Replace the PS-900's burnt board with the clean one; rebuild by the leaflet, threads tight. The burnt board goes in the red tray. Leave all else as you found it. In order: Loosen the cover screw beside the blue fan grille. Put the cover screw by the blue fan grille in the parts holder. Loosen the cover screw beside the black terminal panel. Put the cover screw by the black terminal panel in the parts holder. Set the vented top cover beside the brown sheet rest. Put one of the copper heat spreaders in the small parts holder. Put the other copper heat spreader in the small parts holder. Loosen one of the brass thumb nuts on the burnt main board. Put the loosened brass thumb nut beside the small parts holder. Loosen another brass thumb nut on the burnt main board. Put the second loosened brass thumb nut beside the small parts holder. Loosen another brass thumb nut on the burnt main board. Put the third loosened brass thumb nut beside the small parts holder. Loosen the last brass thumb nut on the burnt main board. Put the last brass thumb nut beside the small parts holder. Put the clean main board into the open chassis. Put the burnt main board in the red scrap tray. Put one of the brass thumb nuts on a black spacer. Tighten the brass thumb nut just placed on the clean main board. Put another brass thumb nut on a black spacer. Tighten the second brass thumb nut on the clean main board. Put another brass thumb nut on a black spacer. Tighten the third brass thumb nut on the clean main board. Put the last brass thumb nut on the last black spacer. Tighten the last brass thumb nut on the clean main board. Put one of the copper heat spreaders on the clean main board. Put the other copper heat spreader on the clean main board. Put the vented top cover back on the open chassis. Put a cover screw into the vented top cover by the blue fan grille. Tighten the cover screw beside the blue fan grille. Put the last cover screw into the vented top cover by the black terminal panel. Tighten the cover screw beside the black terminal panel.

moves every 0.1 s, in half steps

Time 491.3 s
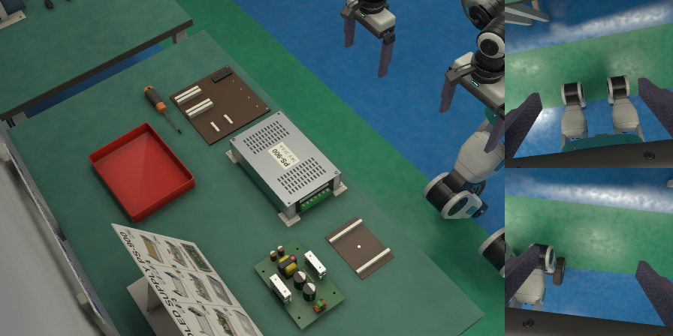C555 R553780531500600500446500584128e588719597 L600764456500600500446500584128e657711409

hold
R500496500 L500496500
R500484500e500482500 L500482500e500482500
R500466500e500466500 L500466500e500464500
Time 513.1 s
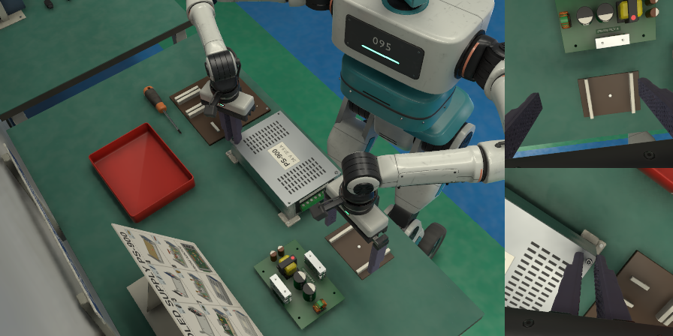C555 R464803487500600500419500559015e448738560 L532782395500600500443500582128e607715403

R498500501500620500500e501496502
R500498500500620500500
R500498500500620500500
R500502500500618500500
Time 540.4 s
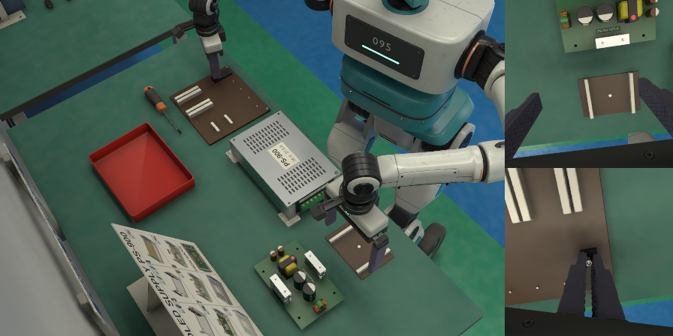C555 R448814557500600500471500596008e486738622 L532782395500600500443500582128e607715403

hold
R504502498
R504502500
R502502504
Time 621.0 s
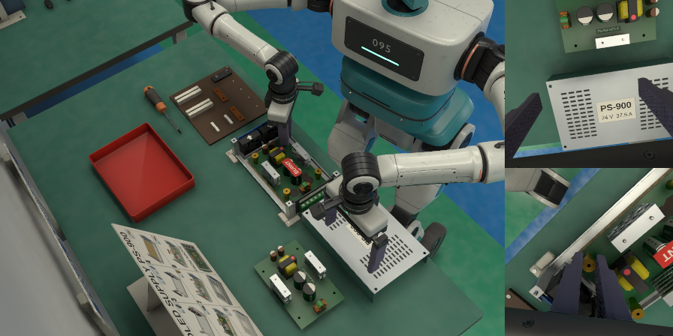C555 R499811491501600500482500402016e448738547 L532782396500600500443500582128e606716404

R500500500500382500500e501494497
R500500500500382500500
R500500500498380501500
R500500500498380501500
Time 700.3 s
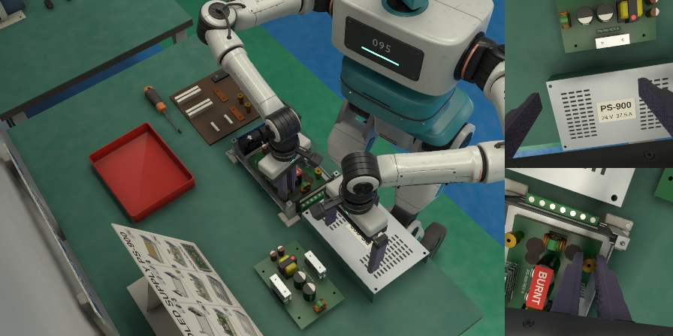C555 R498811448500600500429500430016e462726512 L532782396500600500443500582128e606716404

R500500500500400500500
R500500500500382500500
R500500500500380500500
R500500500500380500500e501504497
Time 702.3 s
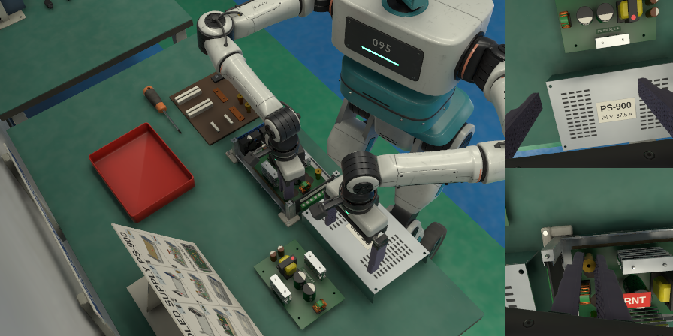C555 R498811448500600500453500588016e460734513 L532782396500600500443500582128e606716404

R500500500500382500500
R500500500500382500500
R500498500500390500500
R500496500500430500500
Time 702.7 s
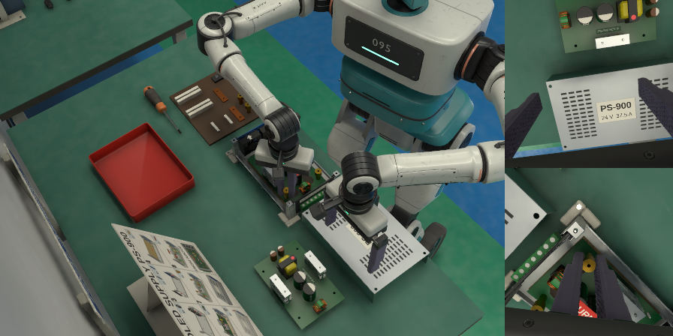C555 R498811448500600500405500530016e460735513 L532782396500600500443500582128e606716403

R500494500
R500496500500496500500
hold
hold
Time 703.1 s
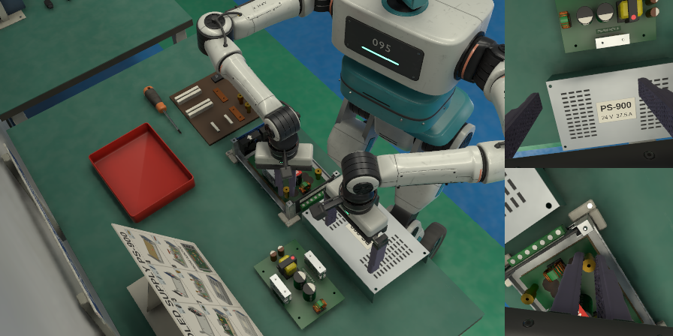C555 R498810448500600500400500510016e460735513 L532782396500600500443500582128e606716403

R500488500
R500472500
R501450502500504500500
R497434508500510500500
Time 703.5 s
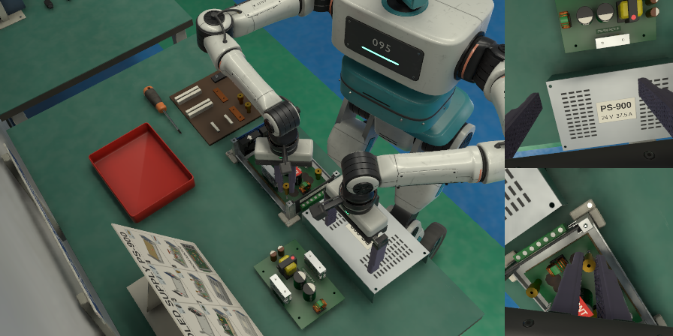C555 R498804448501600500401501511016e460732513 L532782396500600500443500582128e606716403

R487438536500516500500
R475452566500522500500e473468563
R466474589500524500500
R463492599502524499500
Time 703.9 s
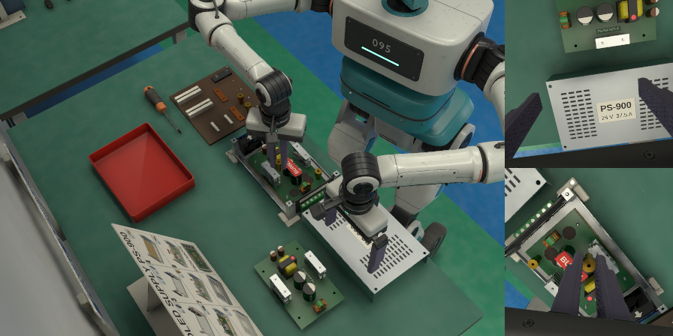C555 R494794458500600499403500524016e454726526 L532782396500600500443500582128e606716404

R462500602502524499500
R462502602503524501500
R462502602503522501500
R460502603502522499500e496506616
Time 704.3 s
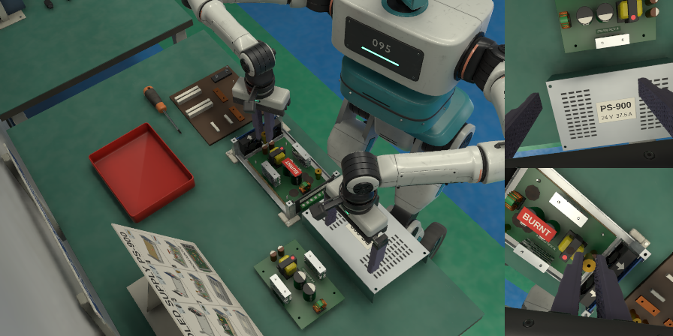C555 R484794483500600499409500542016e448728550 L532782396500600500443500582128e606716404

R460500603502524499500
R463502604502524499500
R462506602502524499500
R462512602503524501500
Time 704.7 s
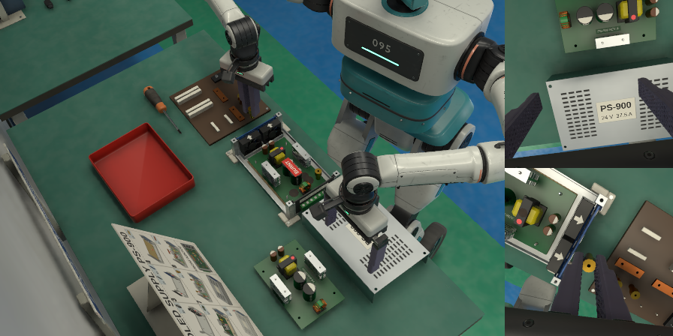C555 R477794502500600498417501556016e451732577 L532782396500600500443500582128e606716404

R462518602503524501500
R462522602503524501500
R463524599502522499500
R464526597502522499500
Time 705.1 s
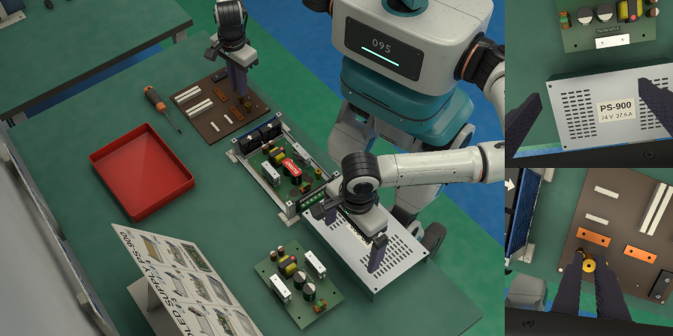C555 R467799527500600499430501571016e464739602 L532782396500600500443500582128e606716404

R469534585503522501500
R475544566503520501500e558518553
R486550539503514501500e534512528
R494550514501510502500e514506511
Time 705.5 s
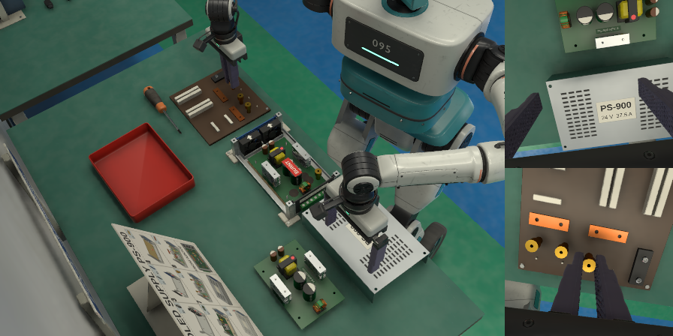C555 R461808541501600500441500581016e476743615 L532782396500600500443500582128e606716404

R498540501
R500528500500502500500
R500512500
hold
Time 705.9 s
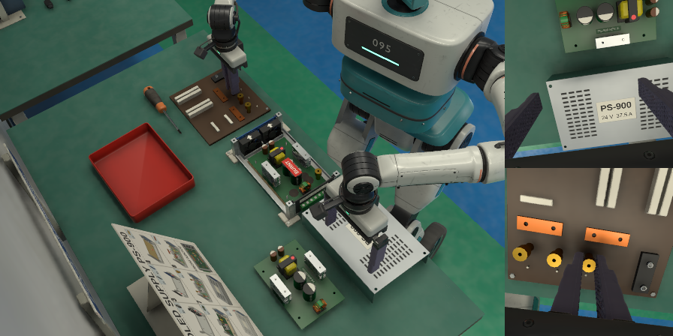C555 R461814541500600500443500582016e476743615 L532782396500600500443500582128e606716404

hold
R500504500500500500512
hold
hold
hold
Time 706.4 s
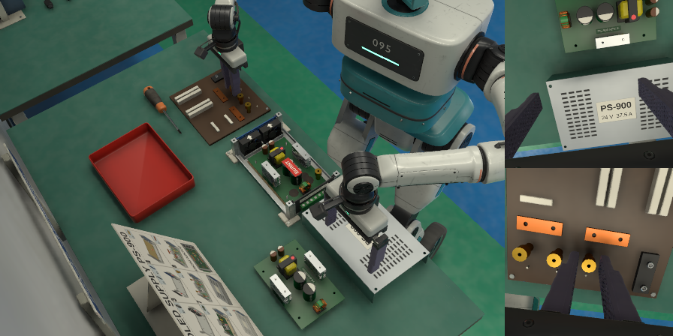C555 R461814541500600500443500582028e476743615 L532782396500600500443500582128e606716404

hold
hold
R500490500
R500476500
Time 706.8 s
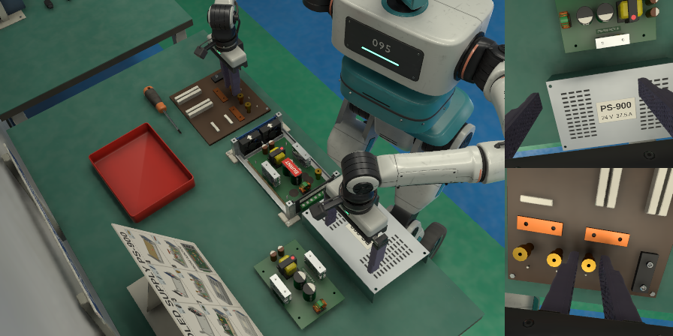C555 R461813542500600500443500582028e476743615 L532782396500600500443500582128e606716404

R506462490500514500500
R515454472500536500500
R523458453500560500500
R532472439499580498500
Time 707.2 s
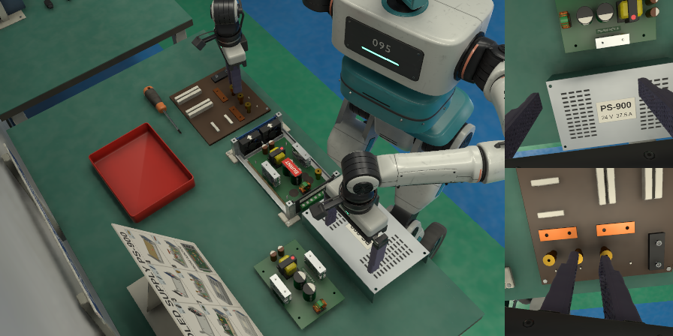C555 R465804534499600500473500596028e471742611 L532782396500600500443500582128e606716404

R537482432499592498500
R540486428499596498500
R542484427499598498500
R542486427499600498500e450472413
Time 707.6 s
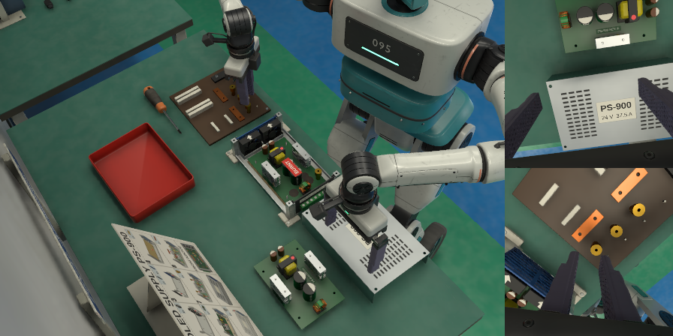C555 R474801519500600500543500590028e458738594 L532782396500600500443500582128e606716404

R542488427500600500500
R545492428500600500500
R548496427497602499500
R550498426497604499500
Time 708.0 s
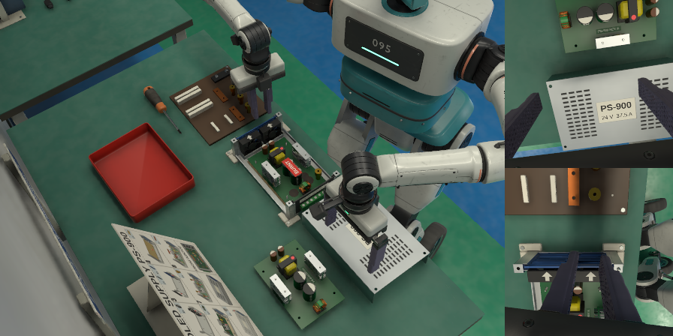C555 R483799505500600501590500544028e450732572 L532782396500600500443500582128e606716404

R551500427497604499500e488472396
R553500427497606499500
R553498427497608499500
R558500428499610498500
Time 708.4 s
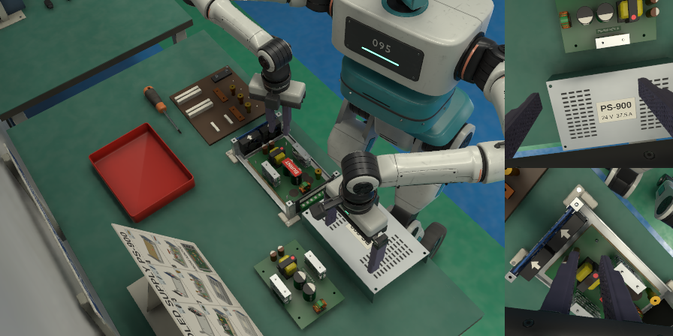C555 R496799487500600500591500457028e449726548 L532782396500600500443500582128e606716404

R558500428500610500500
R560500427498608501500e527476402
R561500429497608499500e535474409
R558502433497606499500
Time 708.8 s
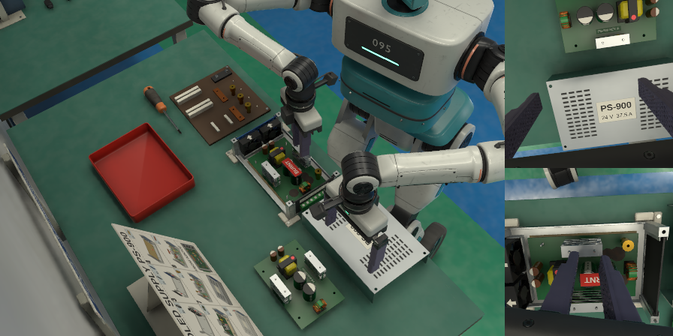C555 R508799474500600500540500408028e455722526 L532782396500600500443500582128e606716404

R555504436500602500500
R545516451500580500500
R527532469497552499500
R512530485497526499500
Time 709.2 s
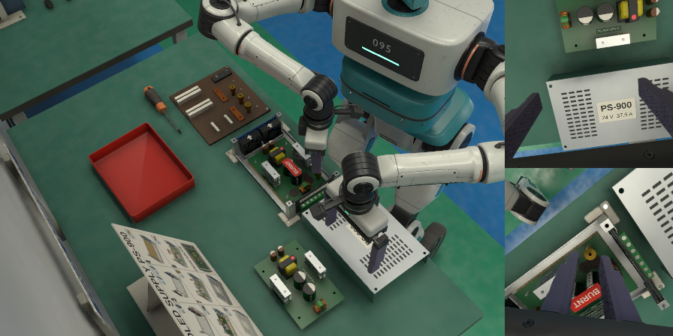C555 R518803463500600500482500402028e463721512 L532782395500600500443500582128e606716404

R504514496
hold
hold
R498502501
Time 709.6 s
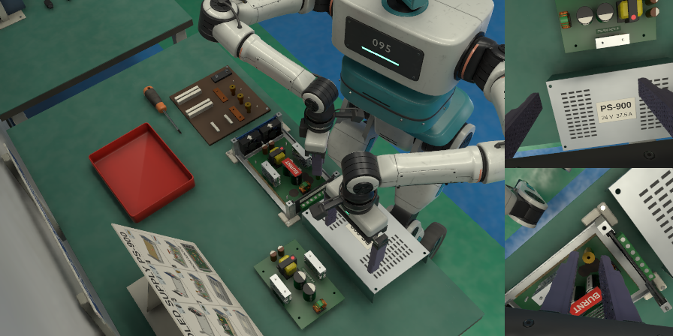C555 R519805463500600500478500402028e463722511 L532782396500600500443500582128e606716404

R500516500
R500528500500502500500
R500530500
R500526500500500500472
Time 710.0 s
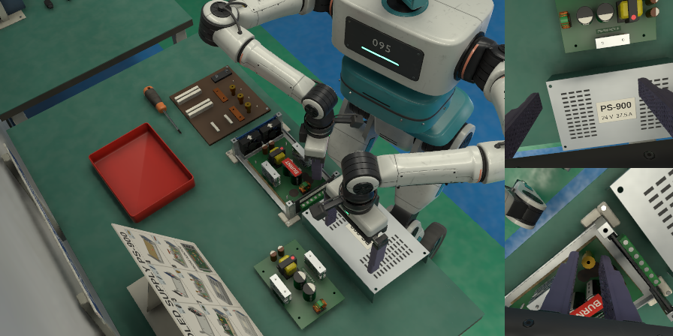C555 R519810463500600500478500403028e463725510 L532782396500600500443500582128e606716404

R501514502
hold
hold
hold
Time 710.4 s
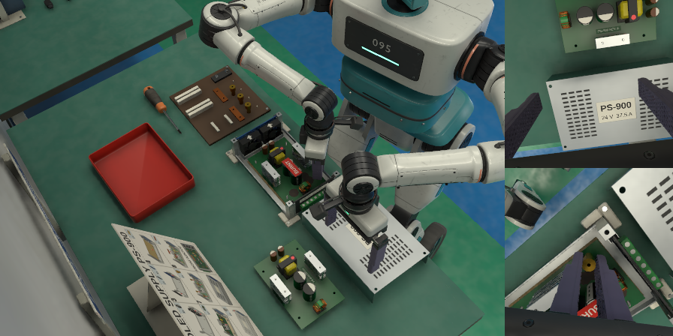C555 R519811463500600500478500402017e463726510 L532782396500600500443500582128e606716404

hold
R500500500500492500500
R500500500500452500500
R500500500500408500500
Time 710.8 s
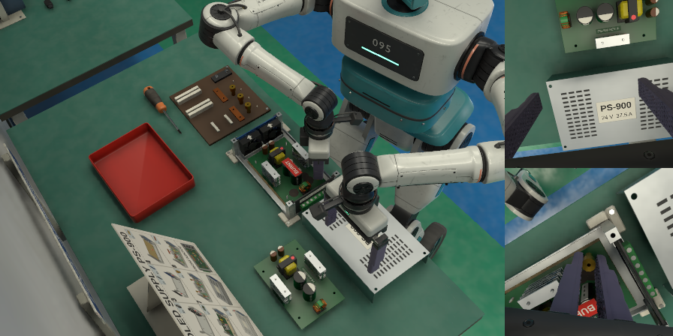C555 R519811463500600500503500400017e463726510 L532782396500600500443500582128e606716404

R500500500500390500500
R500500500500386500500e500502500
R500500500500384500500
R500500500500384500500
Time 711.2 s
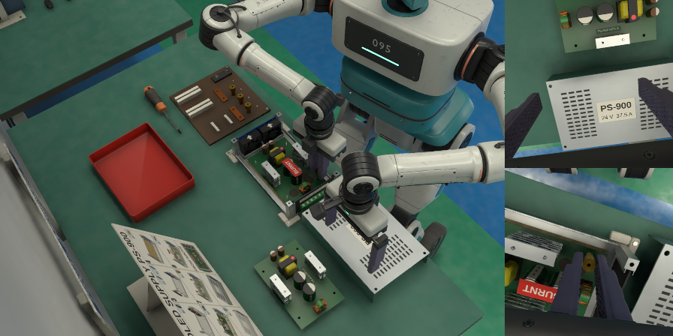C555 R519811463500600500578500437017e463727510 L532782396500600500443500582128e606716404

R500500500500386500500
R500500500500386500500
R500500500500386500500e498502501
R500500500500384500500
